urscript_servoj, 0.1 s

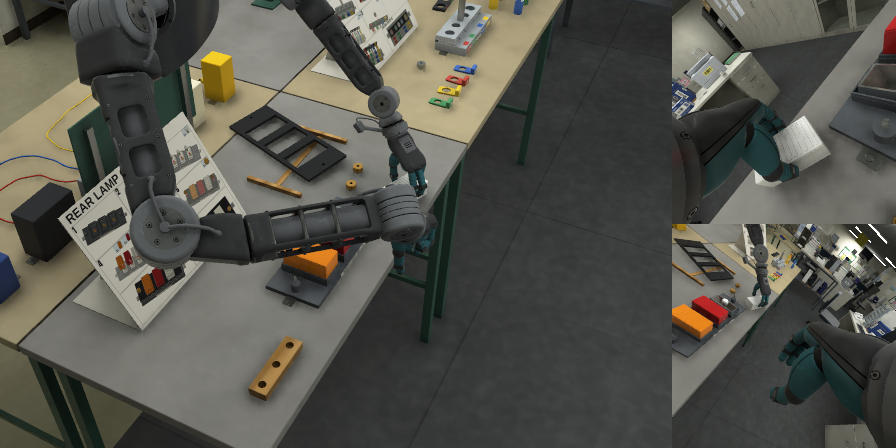R joints 27 44 -39 92 -101 64 126, 503 -212 290, 0 0 -100, 26 97 0, 44, tips 15 17 124, 24 75 125, 6 77 125, -10 40 66. L joints 17 43 -60 66 84 -16 -44, 440 289 42, 0 0 -100, -78 63 0, 50, tips 15 -14 124, 23 -79 125, 6 -79 125, -10 -41 60. Torso joints 650. Base. Camera 587 -1223 1280, -15 73 -67, 98 20 0
servoj([0.4627, 0.7738, -0.6813, 1.6018, -1.7557, 1.1242, 2.1995]) # right
rq_move(138) # right
set_thumb([0.015, 0.017, 0.124]) # right
set_index([0.024, 0.075, 0.125]) # right
set_middle([0.006, 0.077, 0.125]) # right
set_ring([-0.010, 0.040, 0.066]) # right
servoj([0.2997, 0.7457, -1.0446, 1.1605, 1.4710, -0.2705, -0.7753]) # left
rq_move(123) # left
set_thumb([0.015, -0.014, 0.124]) # left
set_index([0.023, -0.079, 0.125]) # left
set_middle([0.006, -0.079, 0.125]) # left
set_ring([-0.010, -0.041, 0.060]) # left
set_torso([0.650])
set_base([0.000, 0.000, 0.0000])

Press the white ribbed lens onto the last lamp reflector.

servoj([0.4625, 0.7736, -0.6814, 1.6010, -1.7556, 1.1239, 2.1985]) # right
rq_move(137) # right
set_thumb([0.015, 0.016, 0.124]) # right
servoj([0.3217, 0.8454, -1.0820, 1.3179, 1.3887, -0.3089, -0.6672]) # left
rq_move(163) # left
set_thumb([0.018, -0.052, 0.113]) # left
set_index([0.022, -0.059, 0.121]) # left
set_middle([0.005, -0.060, 0.119]) # left
set_ring([-0.010, -0.041, 0.058]) # left
